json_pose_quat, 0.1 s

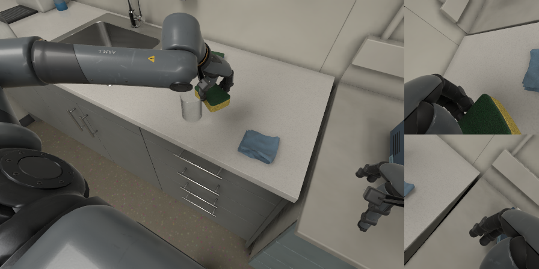R 421 -169 141, 1 0 -100, 100 3 1, 96, tips 17 -11 123, 29 104 124, 6 105 125, -13 41 67. L 533 242 159, 8 19 -98, -89 45 2, 47, tips 17 -13 124, 26 -76 125, 6 -77 125, -13 -41 62. Camera 115 38 555, 53 31 -79, 50 -87 0
{"right": {"position": [0.421, -0.169, 0.141], "rotation": [0.003, 0.695, 0.719, 0.001], "gripper": 0.096, "thumb": [0.017, -0.011, 0.123], "index": [0.029, 0.104, 0.124], "middle": [0.006, 0.105, 0.125], "ring": [-0.013, 0.041, 0.067]}, "left": {"position": [0.533, 0.242, 0.159], "rotation": [0.085, -0.518, 0.849, 0.062], "gripper": 0.047, "thumb": [0.017, -0.013, 0.124], "index": [0.026, -0.076, 0.125], "middle": [0.006, -0.077, 0.125], "ring": [-0.013, -0.041, 0.062]}}

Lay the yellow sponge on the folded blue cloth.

{"right": {"gripper": 0.095, "index": [0.029, 0.105, 0.124]}, "left": {"position": [0.539, 0.195, 0.145], "rotation": [0.080, -0.570, 0.815, 0.063], "gripper": 0.032, "thumb": [0.017, -0.019, 0.123], "index": [0.026, -0.073, 0.125], "middle": [0.006, -0.074, 0.125], "ring": [-0.013, -0.041, 0.063]}}
